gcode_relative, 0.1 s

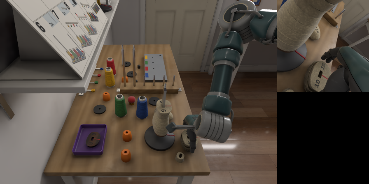R 355 -290 38, -6 -2 -100, 13 -99 2, 88, tips 15 -5 124, 24 98 125, 7 98 125, -10 40 67, -21 39 60. Base. Camera 475 139 591, 13 -76 -63, -99 -16 -1

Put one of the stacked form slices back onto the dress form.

G91 G1 X0.0 Y0.0 Z0.0 A0.0 B0.0 C0.0 S87.5
